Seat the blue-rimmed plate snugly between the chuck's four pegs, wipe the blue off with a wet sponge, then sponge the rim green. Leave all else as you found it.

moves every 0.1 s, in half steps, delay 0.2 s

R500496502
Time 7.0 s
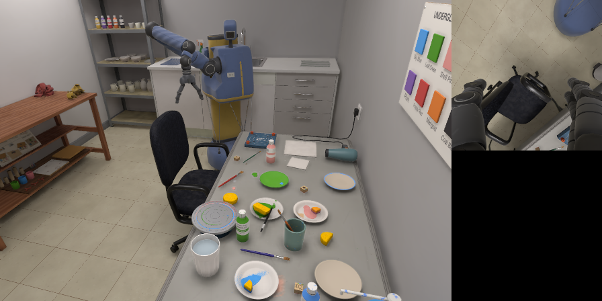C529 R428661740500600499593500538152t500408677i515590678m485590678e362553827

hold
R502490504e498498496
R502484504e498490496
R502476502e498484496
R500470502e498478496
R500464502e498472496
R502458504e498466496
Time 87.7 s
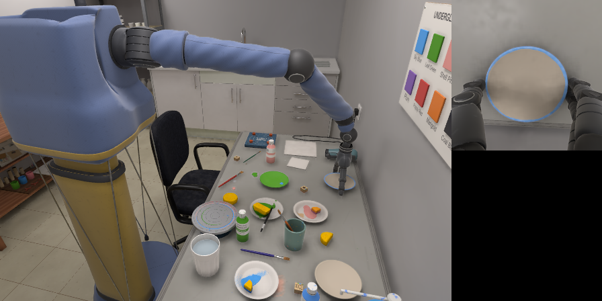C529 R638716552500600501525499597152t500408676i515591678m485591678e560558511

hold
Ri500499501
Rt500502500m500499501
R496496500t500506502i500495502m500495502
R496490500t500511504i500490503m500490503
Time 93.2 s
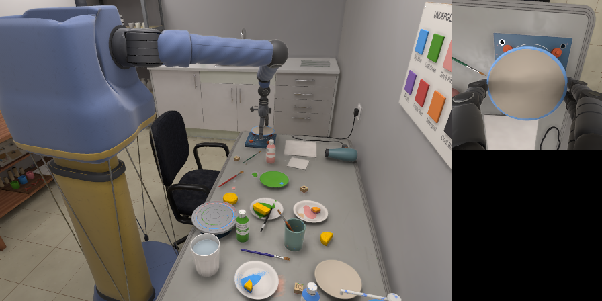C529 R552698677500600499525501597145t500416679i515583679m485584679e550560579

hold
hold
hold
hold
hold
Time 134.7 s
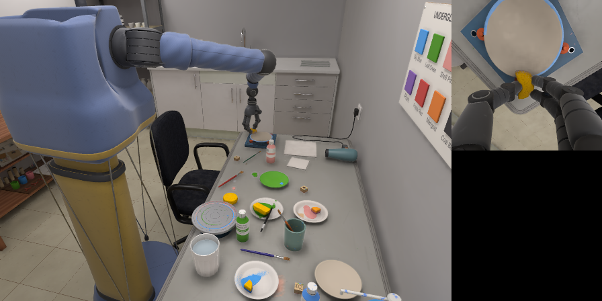C529 R535703696499600500419500441016t500479677i515518678m485518679e540572595

R529488419502474502500
R526504429502476502500
R507516471500482500500
R470514519498490500500
R436504546
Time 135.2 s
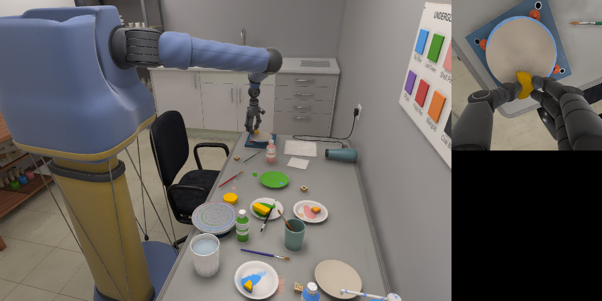C529 R539701685500600501431500427016t500479677i515518678m485518679e545569586

R441488537500496500500
R477478510500490498500
R521478466500482500500
R548488431500474500500
R545504438500476500500
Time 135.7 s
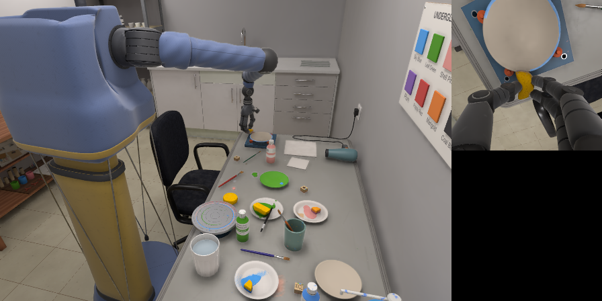C529 R530700690500600500437500422016t500479677i515518678m485518679e542570592

R514516477500482502500
R467516509500490500500
R426504527
R434488522500496500500
R474476504500490500500
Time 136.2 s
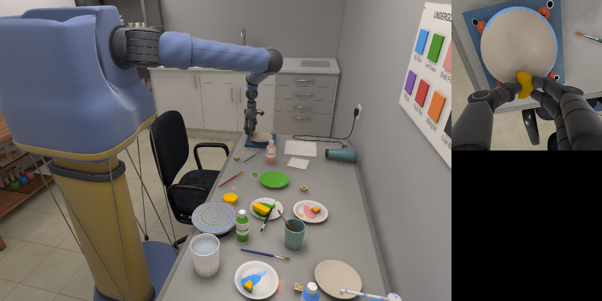C529 R532703683500600500451500413016t500479677i515518678m485518679e546569585

R528478473500482500500
R564490448500474502500
R558506453500474502500
R522516480500482500500
R466514501
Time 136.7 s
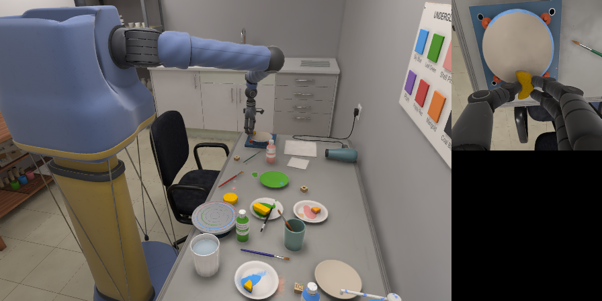C529 R536700678500600500465500406016t500479677i515518678m485518679e547567582

R422504505500496500500
R430488502500494500500e493500515
R470476499500492500500
R498478498500494500500
R502492496
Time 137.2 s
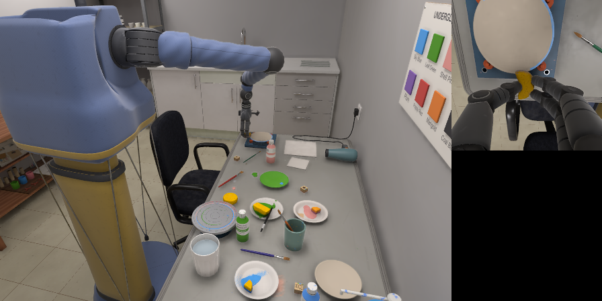C529 R525702678500600500473500404016t500479677i515518678m485518679e547568582

hold
hold
hold
hold
R543494484502486500500
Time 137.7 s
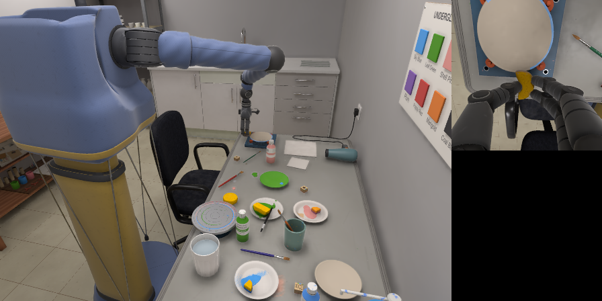C529 R526700677500600500475500403016t500479677i515518678m485518679e547566582

R582498471502474500500
R568508474500476500500
R515516491500484500500
R457510492
R422500483500498498500
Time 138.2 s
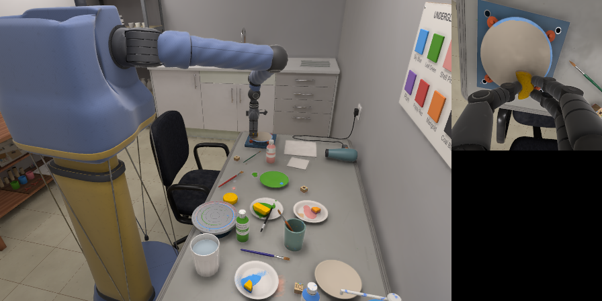C529 R538702674499600500490500401016t500479677i515518678m485518679e550565577

R440486483
R481476494
R533480507e500488504
R568492516e497492512
R582498523e493498517
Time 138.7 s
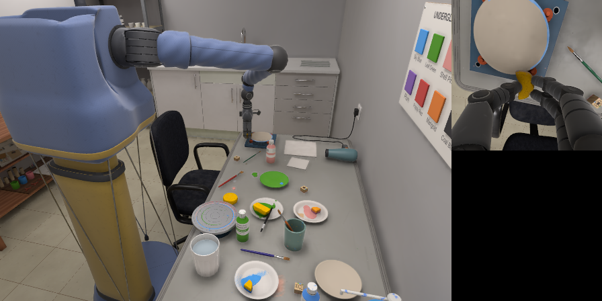C529 R528700671500600500492500400016t500479677i515518678m485518679e550565576

R584498522
R584496520
R584496519
R582494521
R576496519
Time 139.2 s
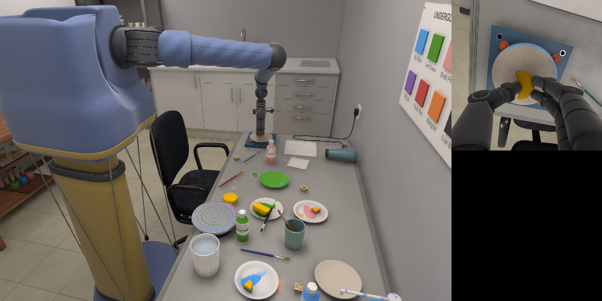C529 R551700678499600500492500400016t500479677i515518678m485518679e549564580

R545508512
R518516504
R537512509
R568498516
R553484513502504498500
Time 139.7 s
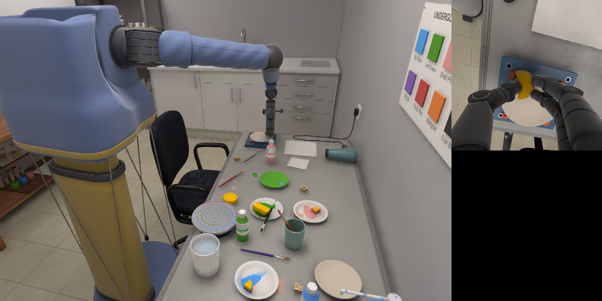C529 R566703682499600500492500400016t500479677i515518678m485518679e546566586

R510478501502512498500
R459480472500522498500
R427490452500526498500
R442506463500522500500
R483516486500516502500
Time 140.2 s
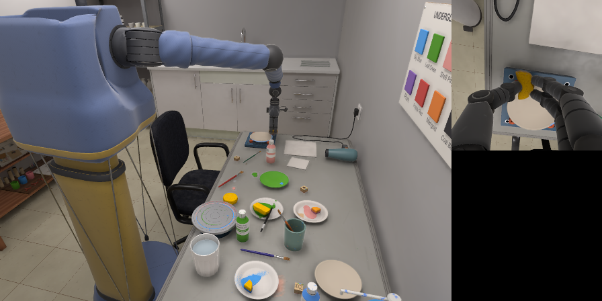C529 R569700680500600500481500402016t500479677i515518678m485518679e546565586

R536516499
R572504499500504500500
R556486499500506500500
R512474495500512500500e499492506
R452478484500520498500e510492479
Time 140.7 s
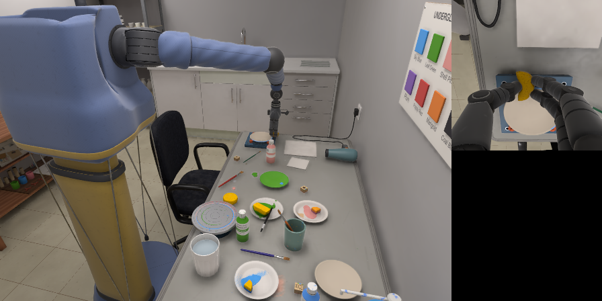C529 R574703677500600500470500405016t500479677i515518678m485518679e547568582

R417490473500526498500e513502467
R434506480500522500500
R481516492500516500500
R535518487
R568502478500504502500
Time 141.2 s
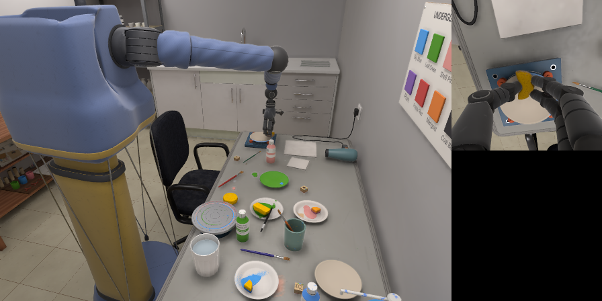C529 R564701673500600500453501412016t500479677i515518678m485518679e550566576

R552486479500506502500
R511476489500512500500
R452478498500520498500
R414488500500526498500
R432506500500522498500
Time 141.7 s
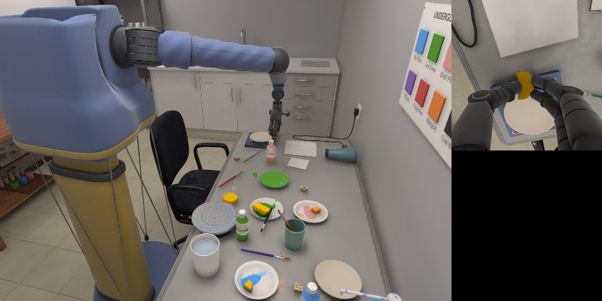C529 R573701670499600500445500416016t500479677i515518678m485518679e551567574

R478518496500516500500
R532514477
R560502456500504500500
R547486462500506500500
R515476485500510500500
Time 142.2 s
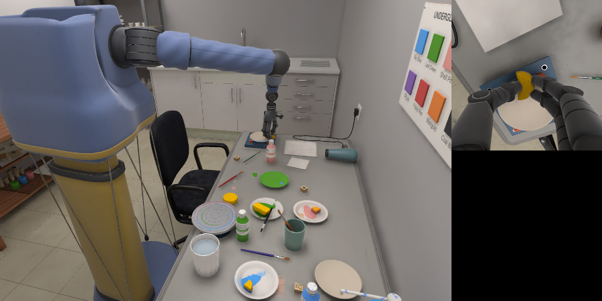C529 R567703667500600500434500425016t500479677i515518678m485518679e551569571

R496480500
hold
hold
hold
hold
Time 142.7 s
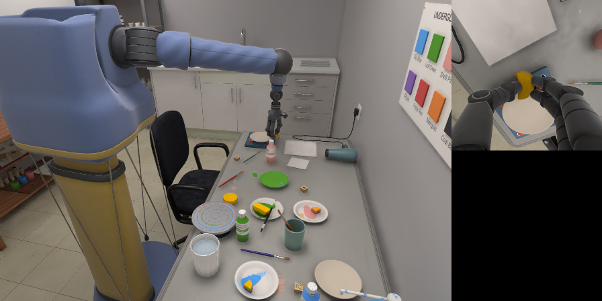C529 R570700664500600500430500429016t500479677i515518678m485518679e553567566

R453496510500514500500
R416496522500526500500e492512523
R432506520500524500500
R478516502500516500500
R523512466500508500500
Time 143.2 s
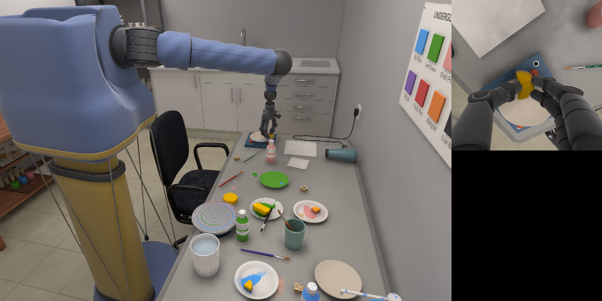C529 R560700667500600500422500437016t500479677i515518678m485518679e553568568

R547500440
R536484451500506500500
R505476486500512500500
R458480526500520500500
R428494547500526500500
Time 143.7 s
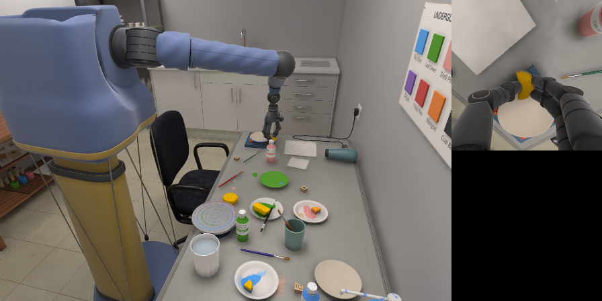C529 R566701659500600500417500444016t500479677i515518678m485518679e555568561

R443508535500524500500
R478516506498516500500
R514512459
R530498427502502500500e519486444
R523484442502506500500e516484452
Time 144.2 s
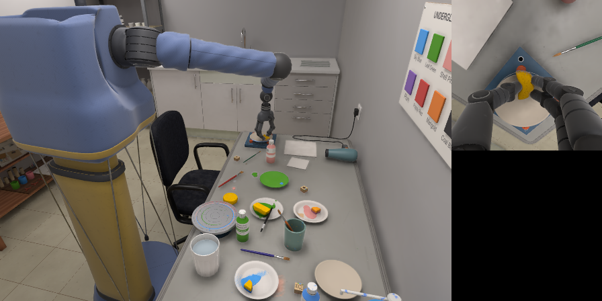C529 R556703664500600499408500460016t500479677i515518678m485518679e553571566

R501476484500512500500
R465484537498520500500
R442494566500526500500
R454510550500522500500
R483516512500516498500
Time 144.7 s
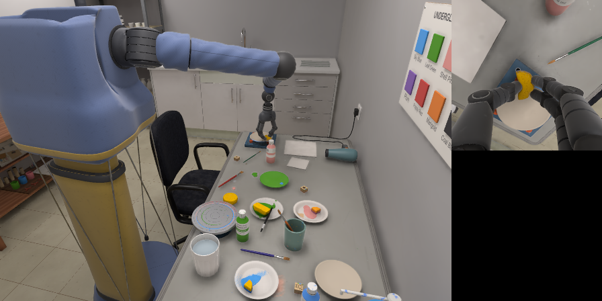C529 R555700661500600500404500471016t500479677i515518678m485518679e555569560

R502510456500508500500
R507498421500504500500
R506486437500506500500
R497478484500510500500
R476482544500520500500
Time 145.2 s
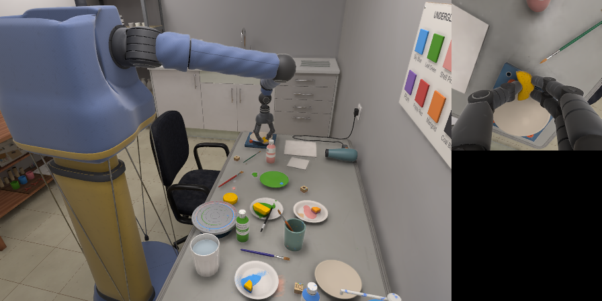C529 R553703654500600500402500482016t500479677i515518678m485518679e555571557

R463494580500528500500
R470508563498524500500e480516562
R487516515498516500500
R492510455
R487498419502502500500
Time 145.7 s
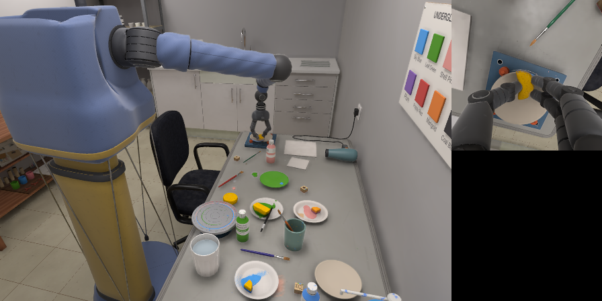C529 R548702665500600499400500501016t500479677i515518678m485518679e552573565

R488484437502506500500
R491476487500512500500
R488482549500520500500
R486496586498526500500
R488510567498524500500
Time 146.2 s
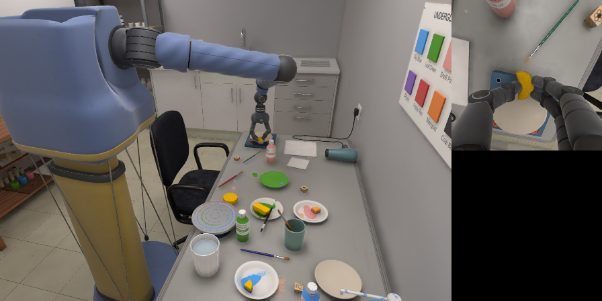C529 R546700656500600500400500509016t500479677i515518678m485518679e555571555

R491516517500516498500
R480508458
R465496425502502500500e517492442
R473486444502506500500
R489478491500512500500
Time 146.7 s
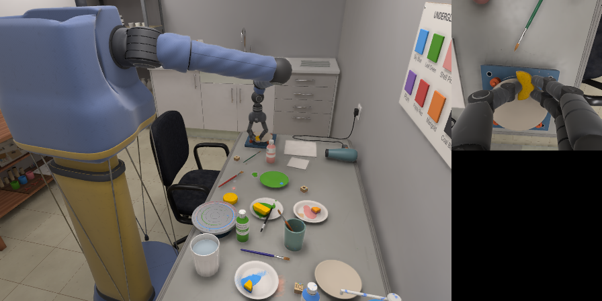C529 R542703661500600500403501524016t500479677i515518678m485518679e552575563

R503482550498520500500
R510494587498526500500
R508508566500524500500
R497516516500516500500
R471510464502508500500
